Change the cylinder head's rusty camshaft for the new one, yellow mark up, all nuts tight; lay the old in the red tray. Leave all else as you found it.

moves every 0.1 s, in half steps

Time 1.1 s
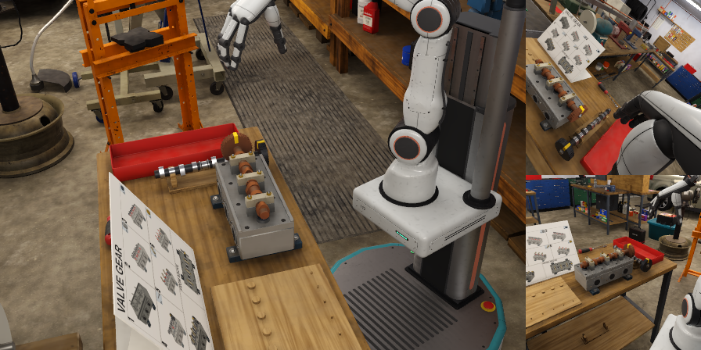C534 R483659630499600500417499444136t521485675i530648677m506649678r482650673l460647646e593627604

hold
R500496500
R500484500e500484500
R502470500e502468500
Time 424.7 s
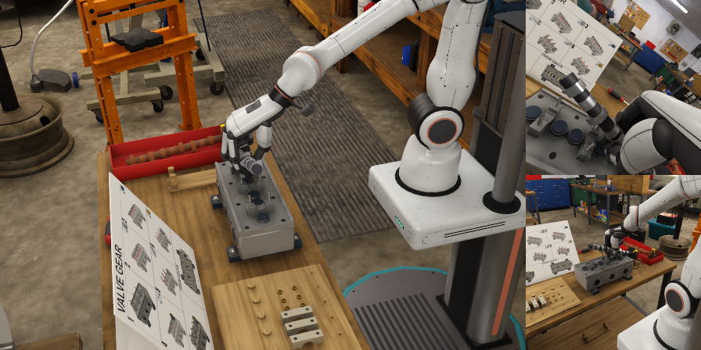C534 R474705560491599495402490483000t522561674i533573677m508573675r486561579l469559572e604597579

R500502500t502514494i498491496m500496498
R502504500t501505498i499497499m500498499
R502502498500498500500t500499500i500501500m500501500
Rt500498500i500502500m500502500l499500500
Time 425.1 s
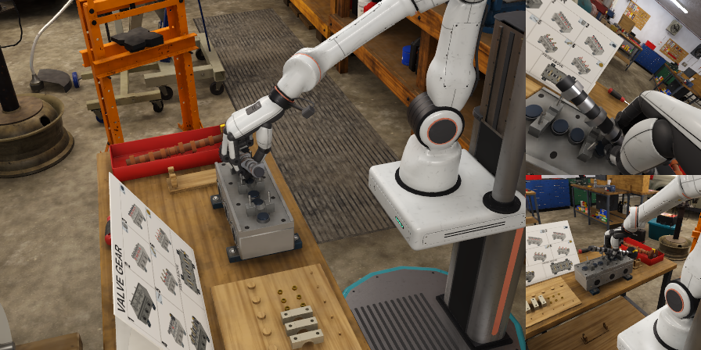C534 R474706559490599495402490482000t521560674i532574677m509574675r486561579l469559572e603597579

R502500500t500498500i500503500m500503500
Rt500498500l501500500
Rt500494500i500507500m500506500r500499502l501500502
Rt500489501i501509501m500508502l502498504
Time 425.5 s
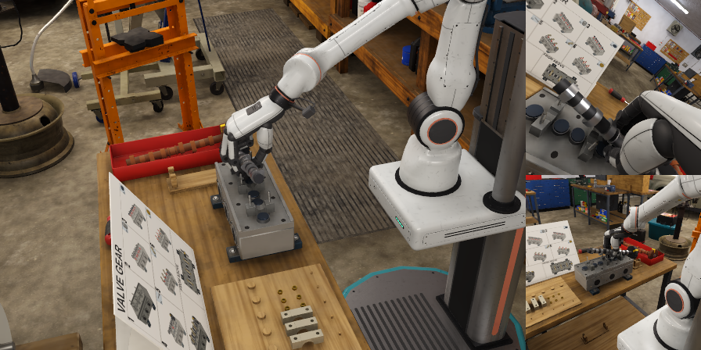C534 R475706559490599495402490482000t522556674i532578677m509578675r486561579l469559572e603597579

Rt500487502i501509501m500510503r500497509l501497508
Rt500491502m500508503r500498506l501498505
Rt500498501m500506502r500496506
Rr500498505l501498504
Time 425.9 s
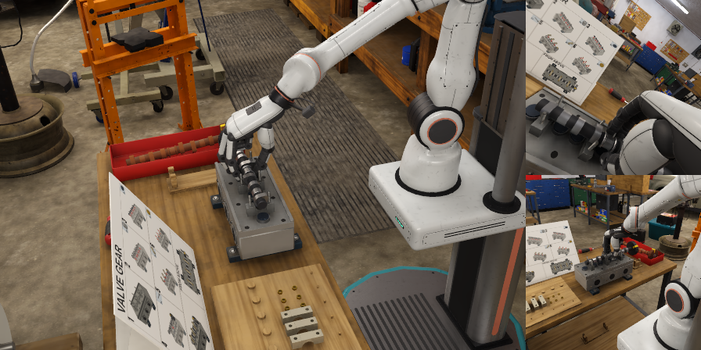C534 R474706559490599495402490482022t521544676i533587678m509589679r486557587l469557579e603597579

R502498500m501500500
Rm500498499
R502498498m500497499r500501502l501500502
Rr500501502
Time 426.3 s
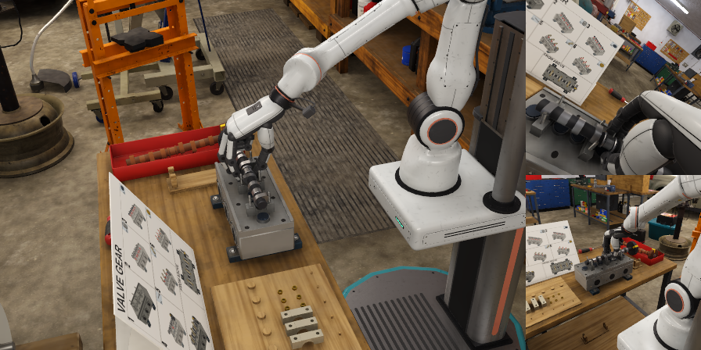C534 R475706559490599495402490482021t521545676i533587678m509589678r486556592l470555583e603597580

R504500500r500501502l500501502
Rm500497499
R502498500
Rm500496499
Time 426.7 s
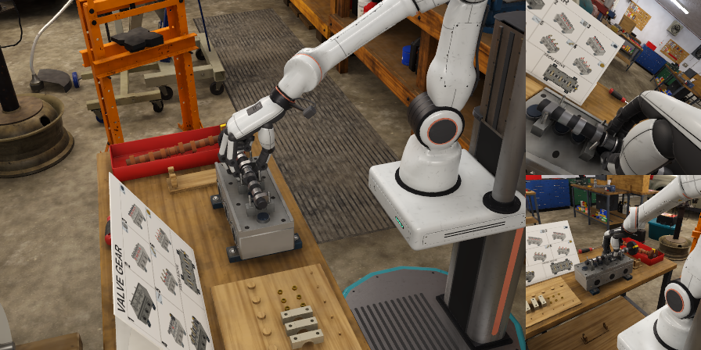C534 R475706559490599495402490482021t521546676i533587678m509589678r486557594l469555585e603597580

hold
Rm500496499
Rm500496498
Rm500495498
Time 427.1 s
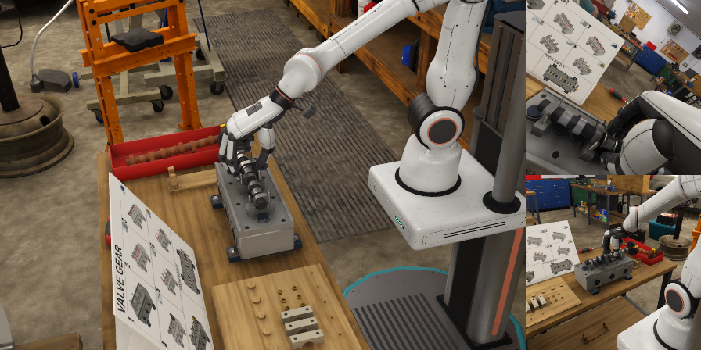C534 R475706559490599495402490482020t521546676i533587678m509589679r486557594l469555585e603597580

hold
Rm499495498
hold
Rt500499500i500501500m499496498
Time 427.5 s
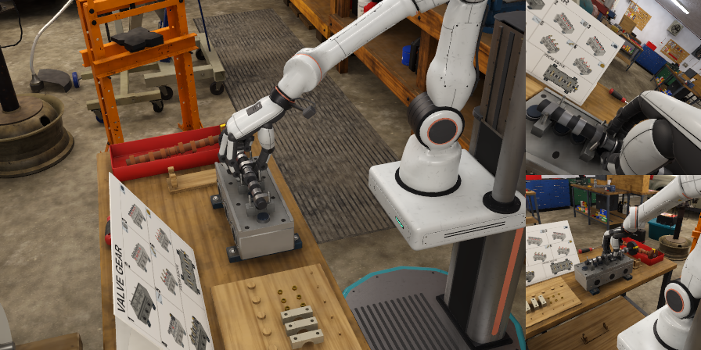C534 R475706559490599495402490482020t521546676i533587678m509588678r486557594l469555585e603597580

Rt500493500i500507500m500502498
R502498502t500486500i500512500m500509498
R502496502i500512500m500512499
Rt500493500m500511500
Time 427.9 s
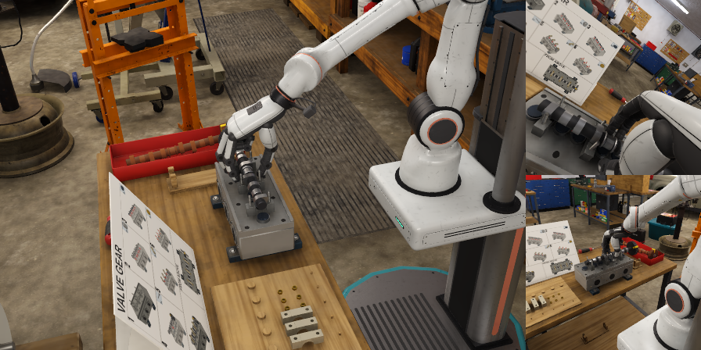C534 R475705559490599495402490482044t521533676i533599678m509598677r486557594l469555585e604597580

R500496502m500505501
R500496502m500501501
R500498504500496502500m500499501
R500500508502490506500
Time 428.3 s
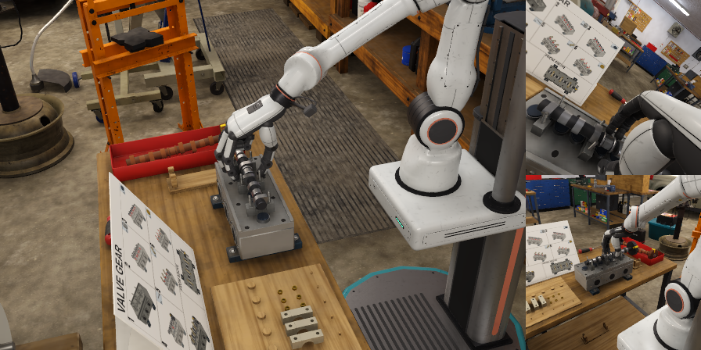C534 R475705559489599495403489480047t521532676i533600678m509601678r486557594l469555585e604597580

R500500514502488508500
R500496516502488510500
R498494518500486512500
R498494520500484512500
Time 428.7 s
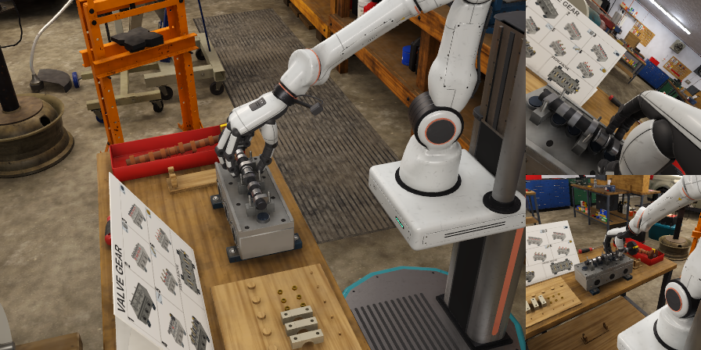C534 R474704563482598495407481470046t521532676i533600678m509601678r486557594l469555585e605598579

R498494520500484512500
R498494518500486512500
R498496514500490508500
R498498506500496504500
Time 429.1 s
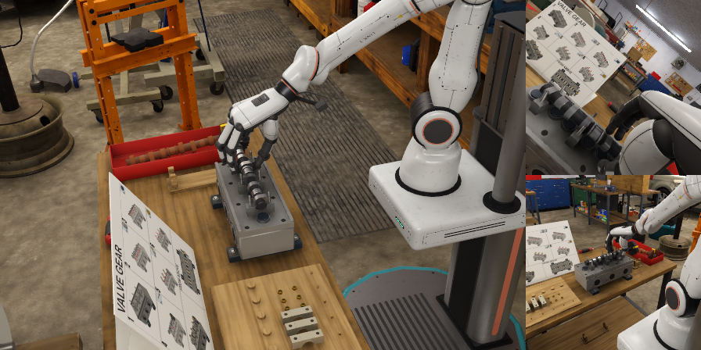C534 R473703566475597493411475461046t521532676i533600678m509601678r486557594l469555585e605598577

hold
hold
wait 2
Rt500503500i500497500m500497500
Rt500505500i500495500m500495500
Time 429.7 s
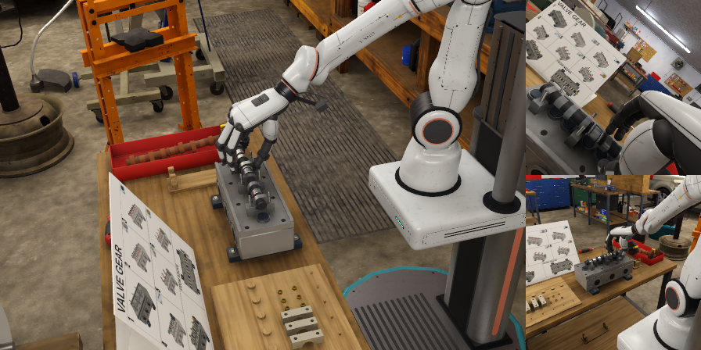C534 R473703566475597493411474461044t521534676i533599678m509599678r486557594l469555585e605598577

Ri500495500
Rt500504500i500495500m500495500
Rt500504500i500495500m500495500
Ri500495500m500495500
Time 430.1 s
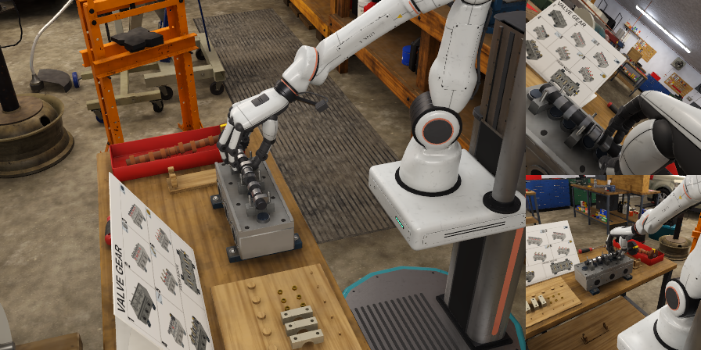C534 R473703566475597493411474461032t521539676i534593678m509593678r486557594l469555585e605598577

Rt500504500i500499500m500495500
Rt500504500m500495500
Rt500504500m500495500
Rt500504500m500495500
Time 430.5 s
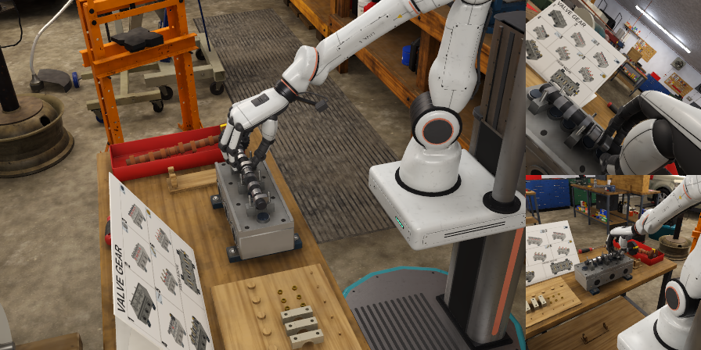C534 R473703566475597493411474461025t522543676i534593678m509587678r486557594l469555585e605598577

Rt500504500m500495500
Rt500504500m501500500
Rt499500500i500498500m500499500
Rt501510497i499493498m500494497r500500498l501500498
Rt502520494i499488497m499488495r500500496l501501496
Rt503526491i498486496m499486494r500500496
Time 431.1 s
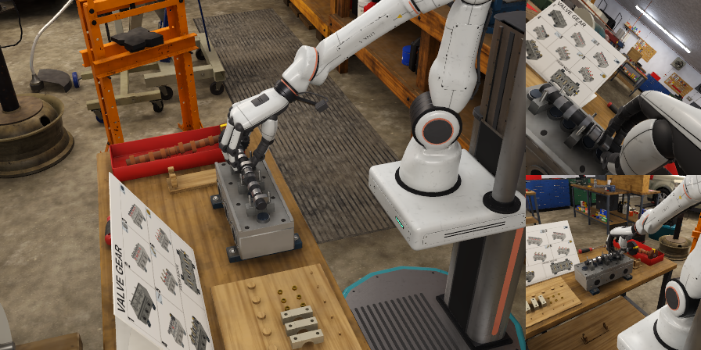C534 R473703566475597493411474461020t522547676i534592678m509585678r486557592l470556583e605598577

Rt502525491m499487494r500500496l501501496
Rt502526491i498486496m499486494r500500496l501501497
Rt502525491r500500496l501501497
Rr500501496l500501497
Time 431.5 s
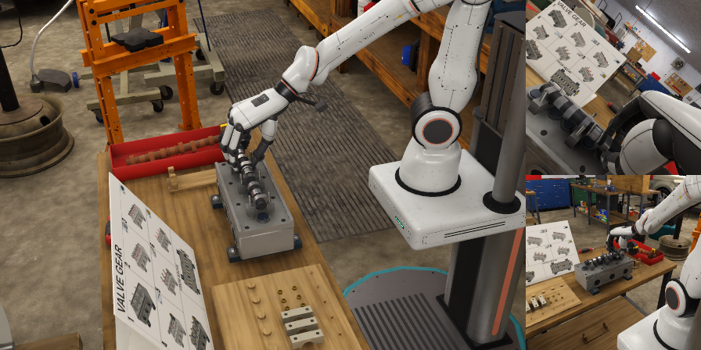C534 R473703566475597493411474462019t522547676i533591678m509584678r486557587l470557578e605598577

Rr500501496l500501497
hold
Rr500501496l500501497
R502498498
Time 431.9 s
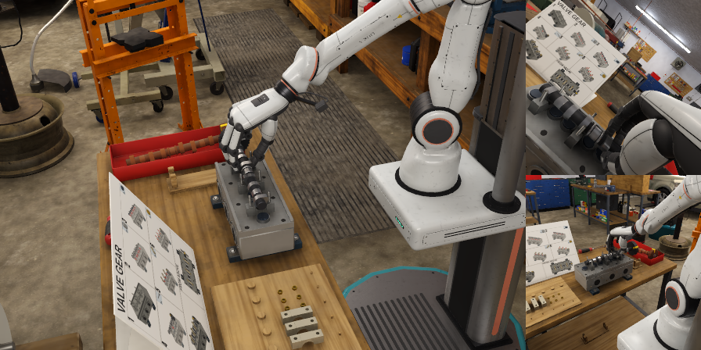C534 R473703566475597493411474462019t522547676i533591678m509584678r486558583l470558575e605598577

R502498494
R504498490r499502498l500501498
R506498488
R506498488
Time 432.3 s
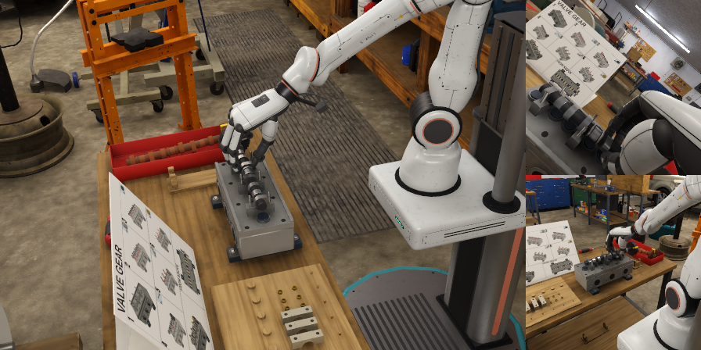C534 R473703565475597494411474462019t521547676i533591678m509584678r486560580l469560572e606598578

R504498488
R504498488
R506498488
R506498486
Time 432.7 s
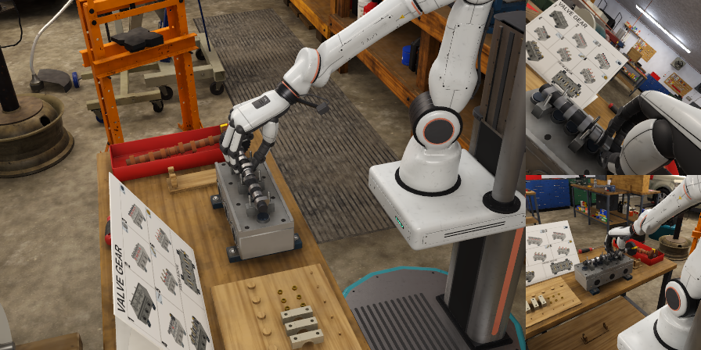C534 R474703563475597494411474462019t521547676i533591678m509584678r486560580l469560572e606598578

R506498486
R506498488
R504494492
hold
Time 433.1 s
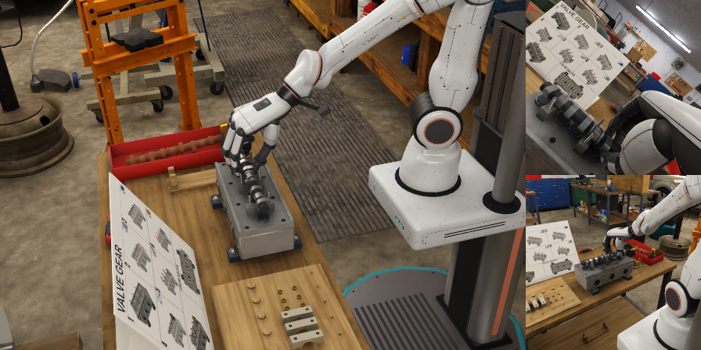C534 R474703561475597493411475462019t522547676i533590678m509583678r486560580l469560572e607598578

R502494498
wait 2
R502494496
hold
R504494494
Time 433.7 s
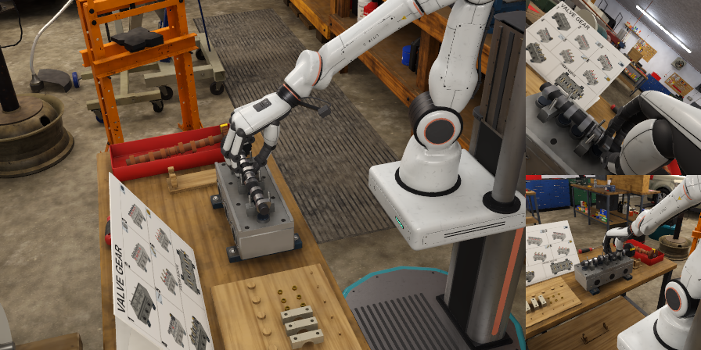C534 R474704560475597494411475462019t522547676i533590678m509583678r486560580l469560572e607598578

hold
R502494496
hold
hold
hold
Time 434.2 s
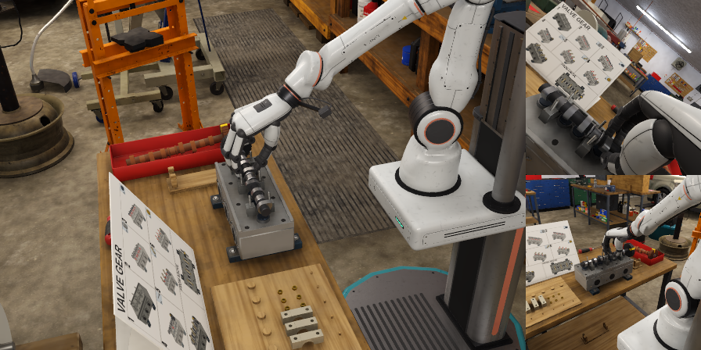C534 R475704559475597493411475462019t521546676i533590678m509583678r486560580l469560572e607598578

R500492498502500494500
R498492498504500488500
R496494500504500484500t504527490i499488496m499488494r500501499
R496492500504500482500
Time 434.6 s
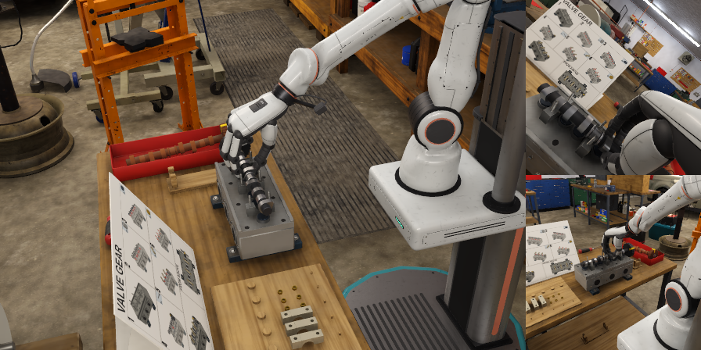C534 R474704559483598495410482461019t521546676i534590678m509583678r486560579l469560572e604598579

R496492498506500478500
R496494498506500476500
R494494498508500474500
R494494498508500470500
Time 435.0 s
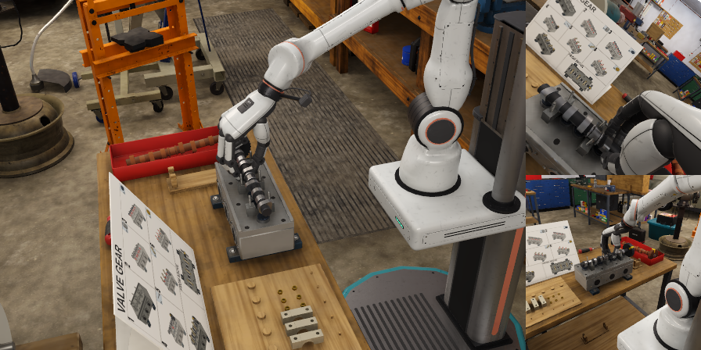C534 R474704559501600500408501460019t521546676i534590678m509583678r486561579l469560572e596597579

R494496498508500468500
R492498498510500466500
R492498498510500468500
R492498498508500468500
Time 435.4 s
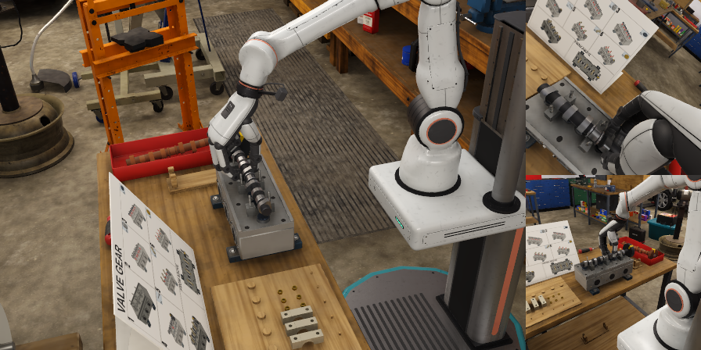C534 R474704559525597506411526461019t521547676i534590678m509584678r486561579l469560572e581598578

R492500498508500468500
R492500498508500470500
R496498498506500482500
R498496500502500494500
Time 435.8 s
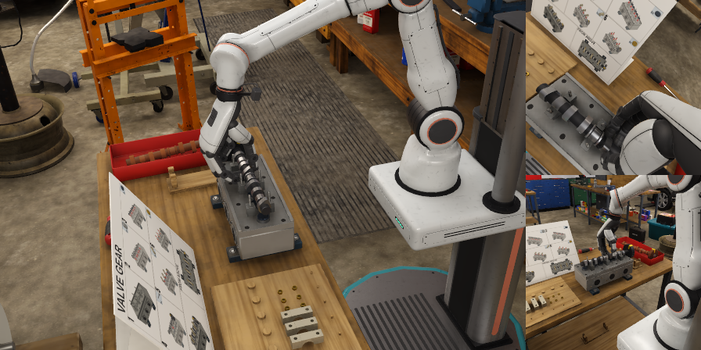C534 R473705559544589511418545463019t521546676i534590678m509583678r486561579l469560572e568600577

hold
hold
Rt502514496i499494498m500494497
R500494500t499500500i500500501m500499500
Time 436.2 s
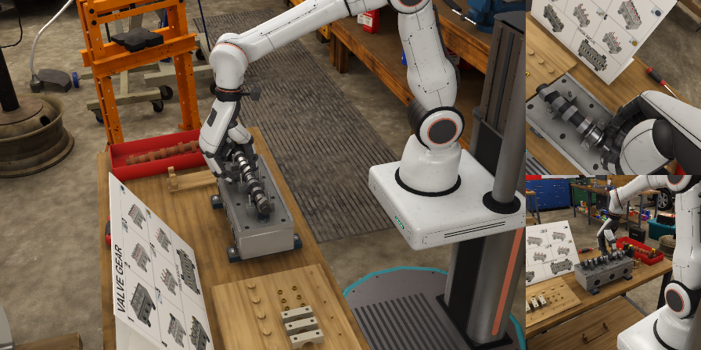C534 R473705559544589511418545463019t521546676i534590678m509583678r486561579l469560572e568600577

Rt500499500i500501500m500501500
R502494500500498502500t500498500i500502500m500502500
R506496502496498512500t500499499i500502499m500502499
R510498504494500526500t501498500i500503500m500502500
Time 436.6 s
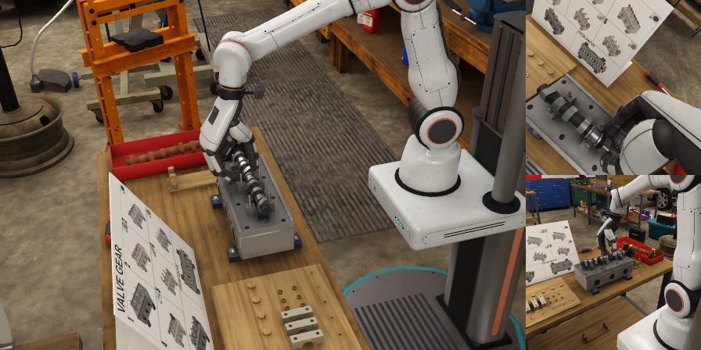C534 R473704559538592510416539462025t521543676i534593678m509586678r486561579l469560572e570600577

R512498504492500534500t501492500i500507500m500511500r500498505l501498505
R512498504490500534500i500505500l500498504
R512498504490500534500i500502500r500497510l501497508
R512500504490500536500t500499500r500499506l500499505
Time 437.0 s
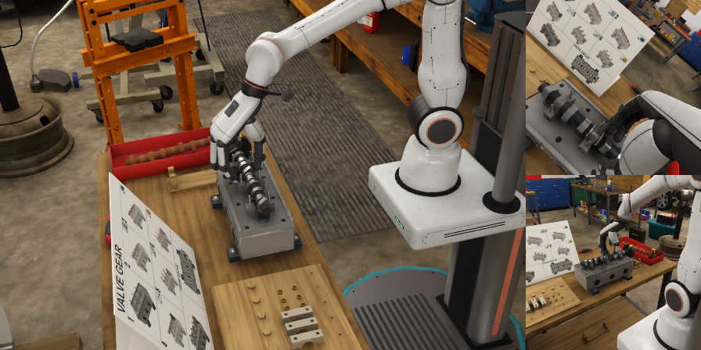C534 R474704559513599503409514460040t521536676i534598678m509597678r486558587l469557578e586597579

R512500504490500534500l500500505
R510500504492502530500r500500503l500500502
R506500504496502520500r500500503l501500502
Rr500500503l501500502
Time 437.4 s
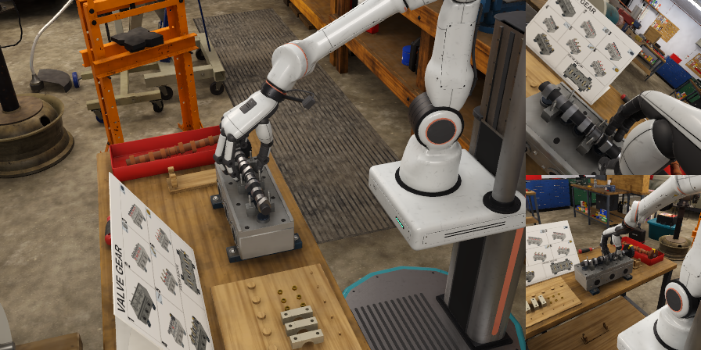C534 R474704559494600499408494460039t521536676i534597678m509597678r486557591l469557582e598597579

Ri499500500r500500503l501500502
Rl500499502
hold
Rl500499501
Rt500504500i500496500m500495500
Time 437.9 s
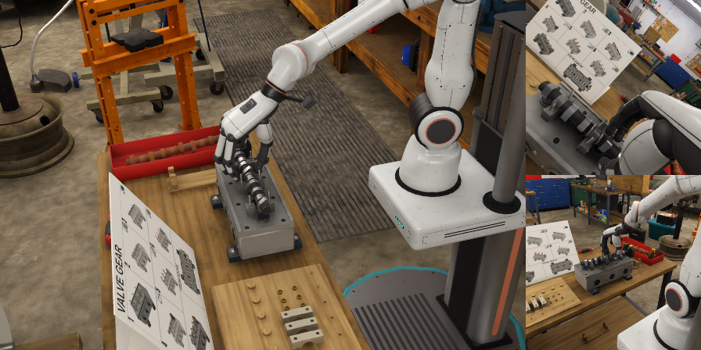C534 R474704559495600499408495460039t521536676i533597678m509597678r486557594l469556584e599597579

hold
Rt500504500i500496500m500495500l501500500
Rt500503500i500496500m500495500
Rt500503500i500496500m500495500
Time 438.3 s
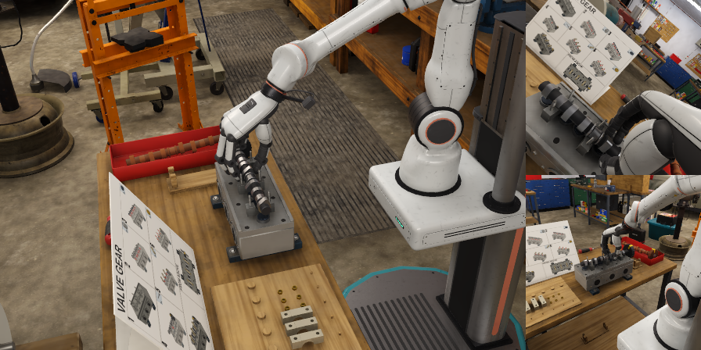C534 R474704559495600499408495460028t522541676i533592678m509590678r486557594l470556584e599597579

Rt500503500i500496500m500495500
Rt500503500i500501500m500495500
Rt500504500i500501500m500495500
Rm500495500
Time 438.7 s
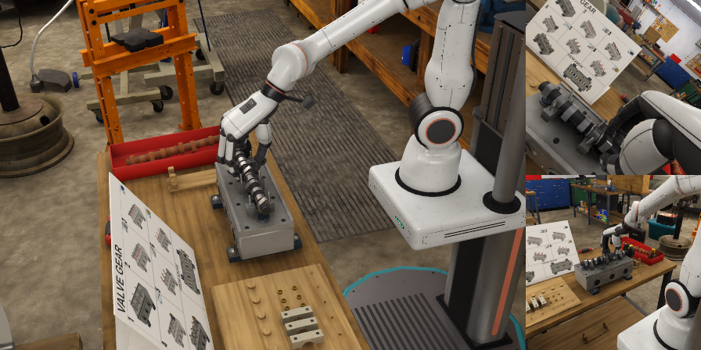C534 R474704559495600499408495460023t522544677i533592678m509585679r486557594l470556584e599597579

Rt500503499i500497499m500498499
Rt501511497i499493498m499495497r500500497l500500497
Rt502520494i499489497m499491495r500500496l501500496
Rt502523493i499488497m499489495r500500496
Rt501517495i499491498m500491496r500500496l501501496
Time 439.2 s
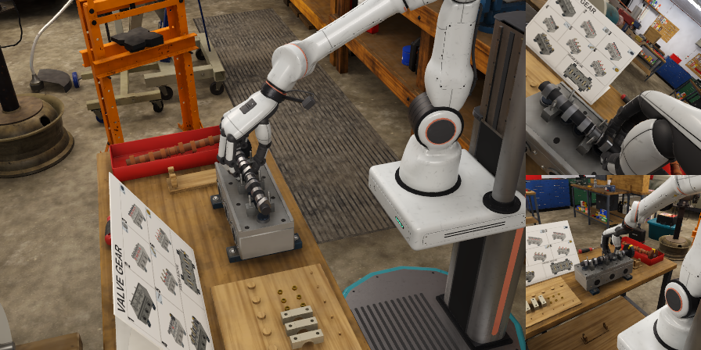C534 R474704559495600499408495460019t522546676i534590678m509584678r486557590l470556581e598597579

Rr500500496
Rr500500496l501501497
R500498500502500494500r500501496l500501497
R496500500504500480500
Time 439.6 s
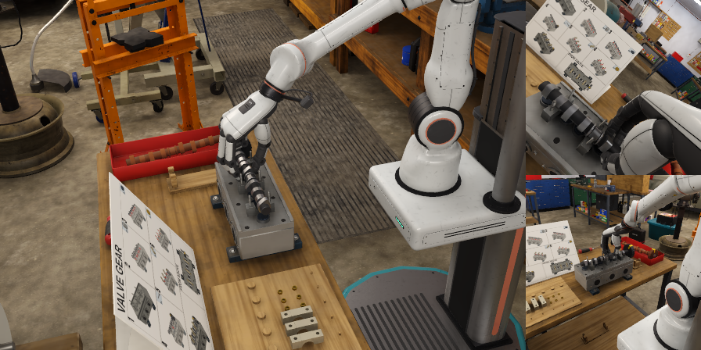C534 R474704559499600500408499461019t522546676i534590678m509584677r487558585l470557576e598597579

R492502498506500472500t502520494i499489497m499490496r499501496l500501497
R492504500508500468500t502522493i498488497m499489496r499501496l500501497
R492504500510500468500t501518495i499492498m499493498l500501497
R492502498510500468500t501519494i498489497m499491496r500502498
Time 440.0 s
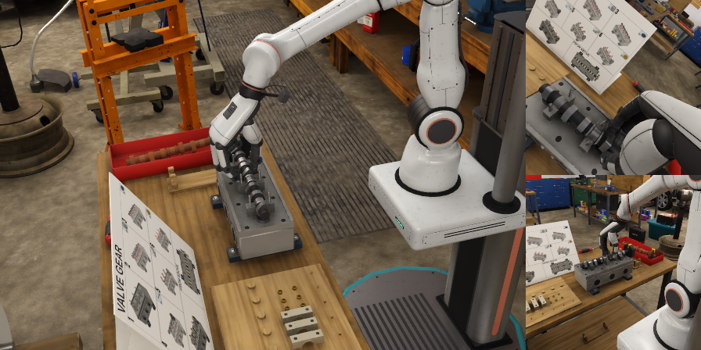C534 R474705559523597506411523461019t522546676i533590678m509583677r486558581l469559573e584597578

R496500500506500476500t502522492i499488496m499489495l500501499
R498500500502500488500t502525492i498486496m499488495r500502499
Rt502522493i499488496m499490496r499502499
Rt501517495i499491497m500493497
